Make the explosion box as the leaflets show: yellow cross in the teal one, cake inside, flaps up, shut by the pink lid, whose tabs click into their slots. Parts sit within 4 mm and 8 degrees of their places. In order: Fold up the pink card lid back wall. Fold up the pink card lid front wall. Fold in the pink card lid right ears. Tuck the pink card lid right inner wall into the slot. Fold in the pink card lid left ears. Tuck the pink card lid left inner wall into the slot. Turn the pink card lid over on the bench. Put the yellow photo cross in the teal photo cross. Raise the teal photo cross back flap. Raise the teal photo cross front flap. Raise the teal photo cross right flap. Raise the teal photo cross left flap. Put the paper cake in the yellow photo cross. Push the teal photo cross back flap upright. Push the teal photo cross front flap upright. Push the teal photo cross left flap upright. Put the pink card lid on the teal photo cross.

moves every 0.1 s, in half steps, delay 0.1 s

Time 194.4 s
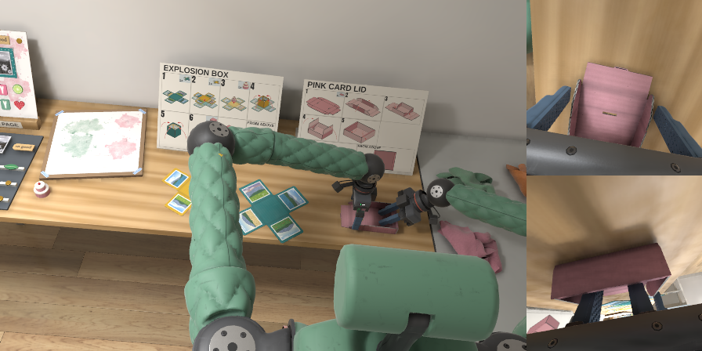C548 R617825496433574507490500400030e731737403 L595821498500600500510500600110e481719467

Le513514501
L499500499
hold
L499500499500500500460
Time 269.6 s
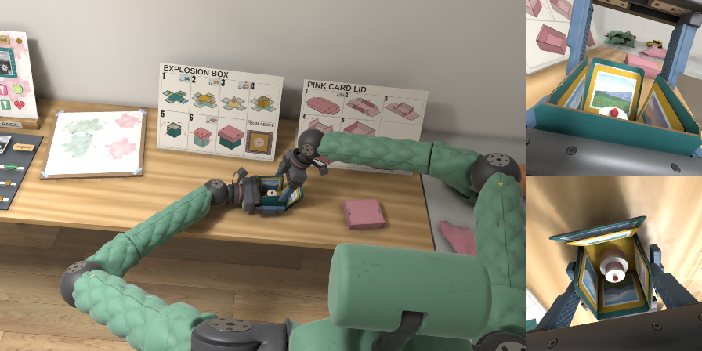C548 R533811512463593495513500401087e662726456 L536818512598514512512500401109e407785406

hold
R501496499500500500519
hold
hold
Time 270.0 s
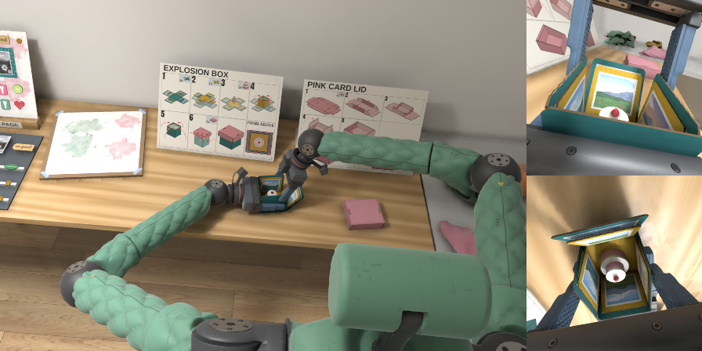C548 R533811512463593495513500401087e662726456 L536818512598514512512500401090e407785406

hold
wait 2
R507486498
R514462499
R534444498501500499504e517476496
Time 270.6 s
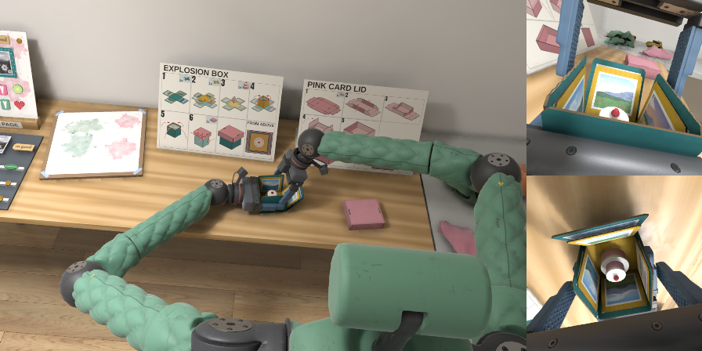C548 R534810512463593495513500401106e662725456 L536818512598514512512500401090e407785406

R562450491501500493500e533468490
R593468484502500489500e552470482 Le510504507
R614492479502500483500e561478477
R625512475502500480500e562484473
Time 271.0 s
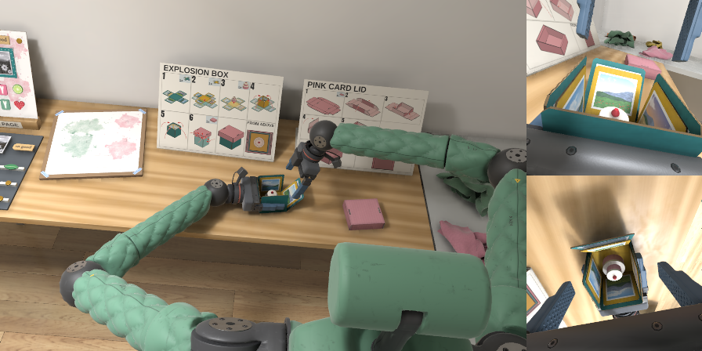C548 R545801511467594496513500401110e671717453 L536818512598514512512500401090e407785406

R630516475502500480500e561484472
R626516474502502480500e561482469
R629516474503502479500e559486467
R629516474502500477500e558490466
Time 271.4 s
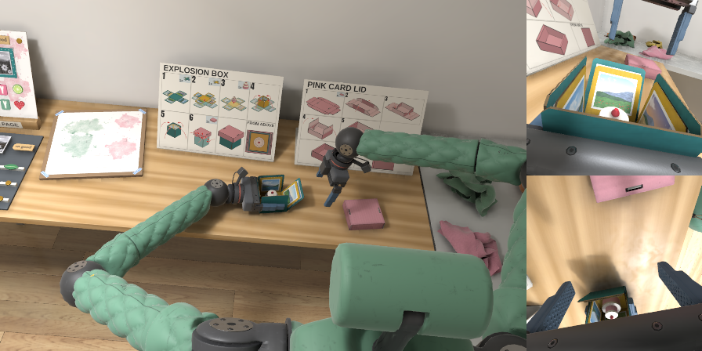C548 R571804506480598498512500401110e686712446 L536818512598514512512500401090e407785406

R628514475503500479500e552488466
R621514477502500480500e549490466
R597512480501500484500e538494473
R567506485499500489500
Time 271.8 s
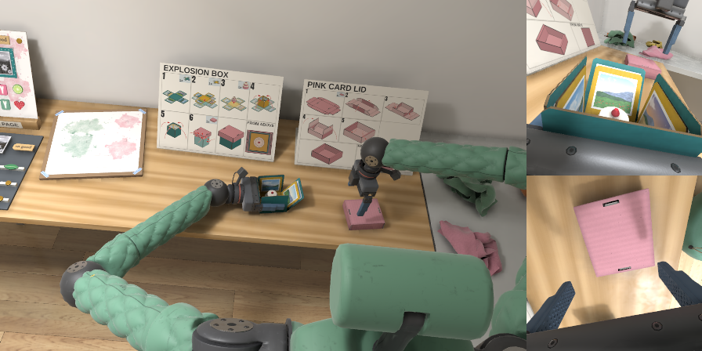C548 R596808500495600500512500401110e700708437 L536818512598514512512500401090e407785406

R532502491501500493500
hold
hold
hold
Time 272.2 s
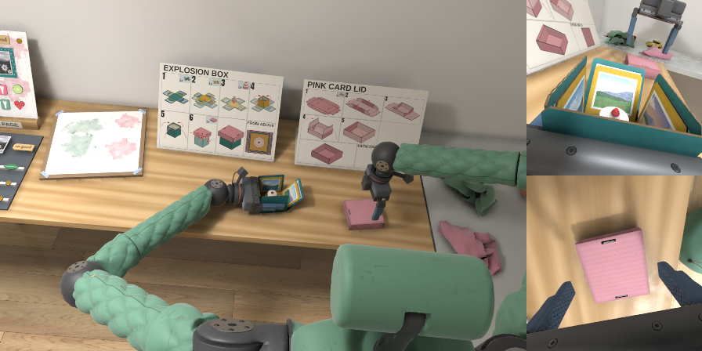C548 R605809499500600500512500401110e704707434 L536818512598514512512500401090e407785406

hold
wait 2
L500496497
hold
hold
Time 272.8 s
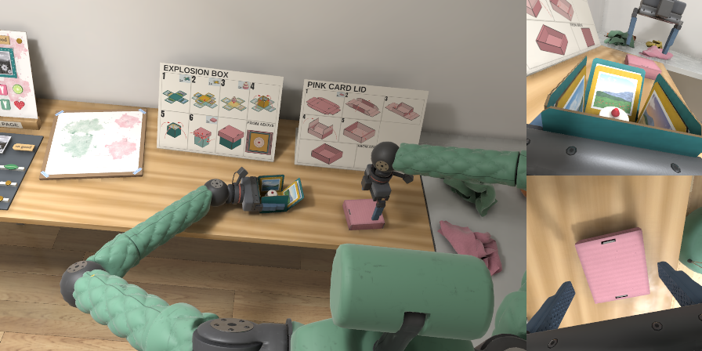C548 R605809499500600500512500401110e704707434 L536818512598514512512500401090e407785406

hold
R494520495
R488544495500502500500
R490552496
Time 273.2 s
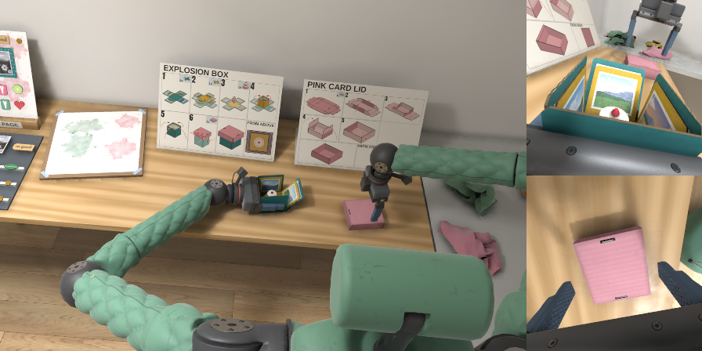C548 R604812498500600500512500401110e703707434 L536818512598514512512500401090e407785406

R494542497
R498538496e482526514
R500532497e482520514
R501518499
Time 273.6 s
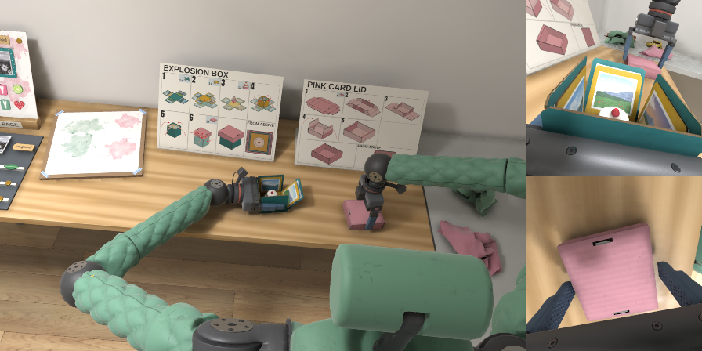C548 R603822498500600500511500401110e701713437 L536818512598514512512500401090e407785406

hold
R503500497
R501498499500500500488
hold
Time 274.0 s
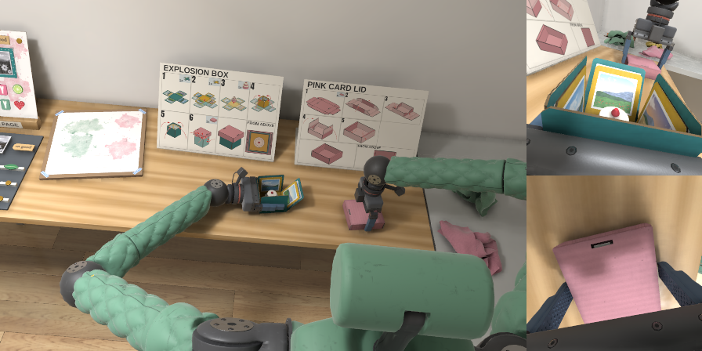C548 R603824498500600500511500401110e700714437 L536818512598514512512500401090e407785405

hold
hold
hold
hold
R503466497
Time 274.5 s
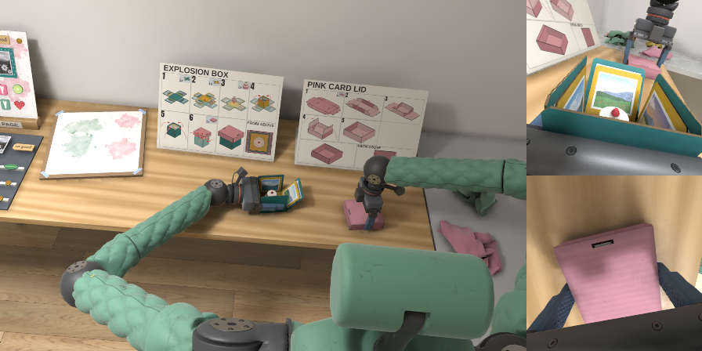C548 R603824498501600500511500401100e700714437 L536818512598514512512500401090e407785405

R499434499500500503500
R479416505500500508500
R455424514498500517500e488486508
R418442525496498529500e469512523
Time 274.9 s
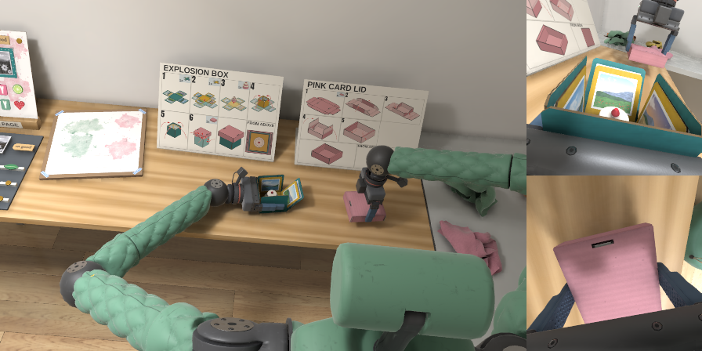C548 R600811499497600500511500401100e702710436 L536818512598514512512500401090e407785405

R390462538495498538500e459538530
R373474542494498543500e451562536
R375474543495500544500e447564535
R375474540497500545500e448574531
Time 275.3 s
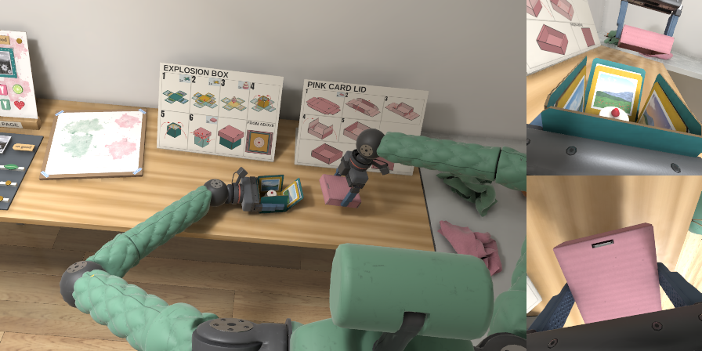C548 R581804506475597496512499401100e696714440 L536818512598514512512500401090e407785406

R383474537497500545500e449580527
R406490523495498541500e461584516
R435504509496500534500e476580505
R470508500498500523500e486560501
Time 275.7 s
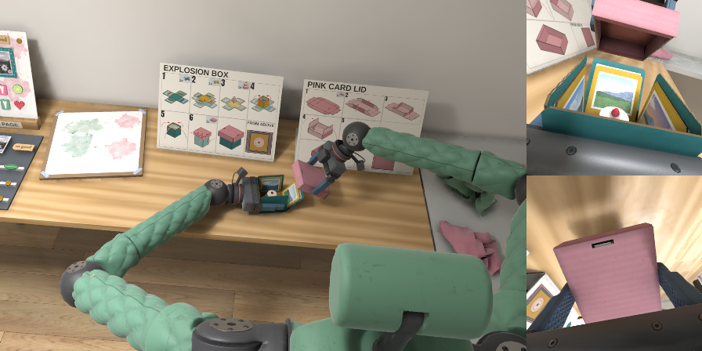C548 R557800514447585493513499401100e687727445 L536818512598514512512500401090e407785406

R491502498
hold
hold
R500520497
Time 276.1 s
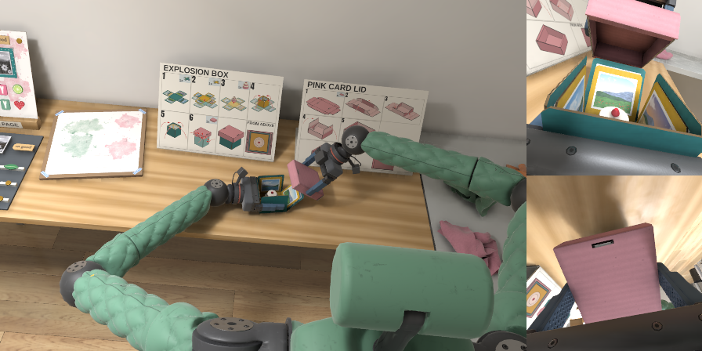C548 R553802514439579492513500401100e687733445 L536818512598514512512500401090e407785405

R494540497
R480538495500500497500
R466516493503500494500e454502523
R461494492504500487500
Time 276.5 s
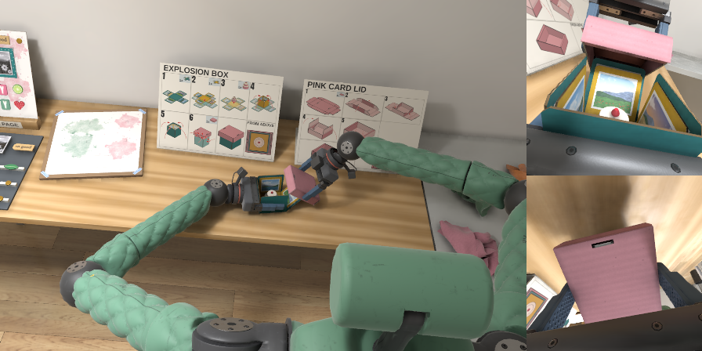C548 R551808514440579492513500401100e684737445 L536818512598514512512500401090e407785405

R460482491503500481500
R461476492503500473500
R463480490504500469500
R460482493505502467500e408440538
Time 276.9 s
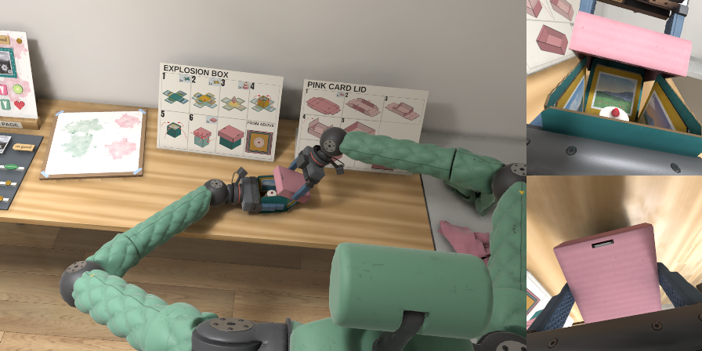C548 R542806513453588493513500401100e675728451 L536818512598514512512500401090e407785405

R460486493505502467500e408444533
R461488492504500471500e409462529
R463490490503500479500e422474521
R467494492502500486500
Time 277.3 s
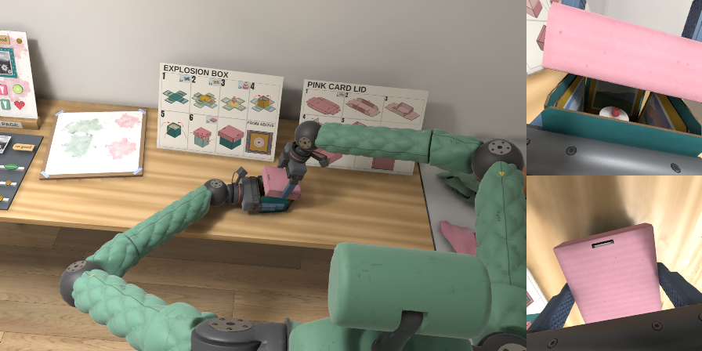C548 R533804512472596497512500401100e659715457 L536818512598513512512500401090e407785406

R471496493501500490500
R481494497501500487500
R493498496503500481500
R497498497503500479500
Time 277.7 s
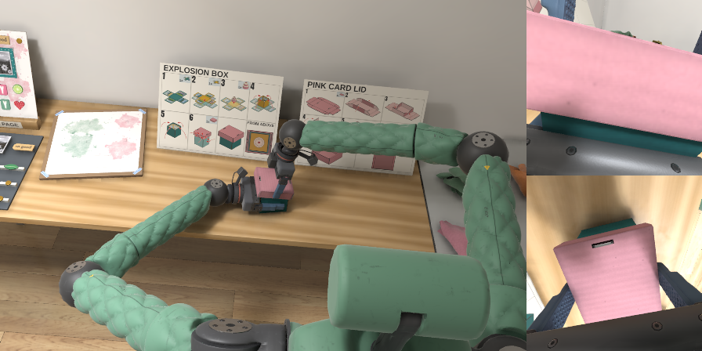C548 R528804511482598497512500401100e649711460 L536818512598514512512500401090e407785406

R497498497503500479500
R500502497503500479500
R500502497503500481500e445494507
hold
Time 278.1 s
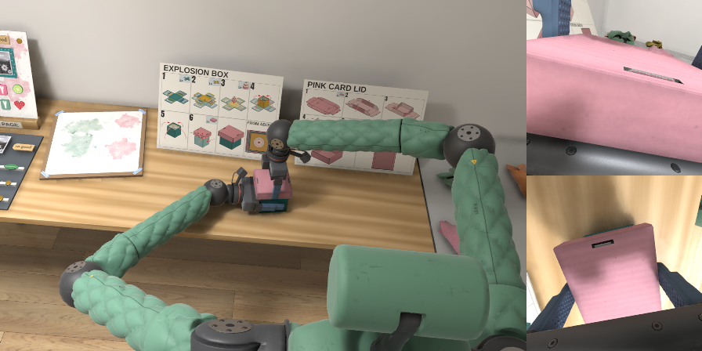C548 R527805511497600499512500401100e639707461 L536818512598513512512500401090e407785406

R503496497501500496500
hold
R501496499
L501496499501500501518
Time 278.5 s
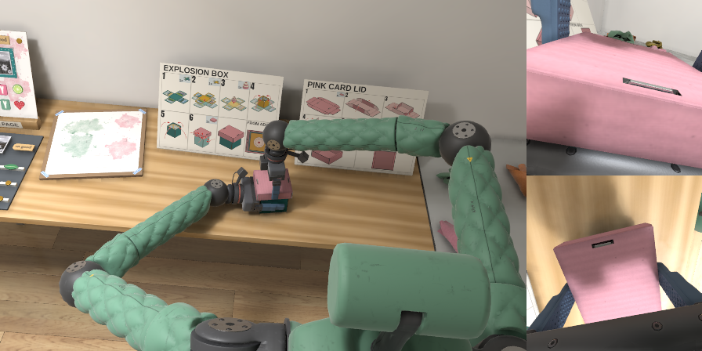C548 R527805511500600500512500401100e636705462 L536818512598514512512500401090e407785406

hold
hold
hold
L498496496
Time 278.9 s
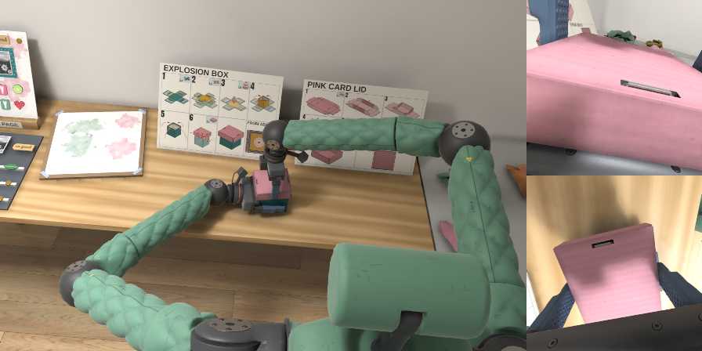C548 R527805511500600500512500401100e636705462 L536818512598514512512500401108e407785406

L478492494e505520486
L456490492e500532467
L437490489e495530461
R503498497 L433488488
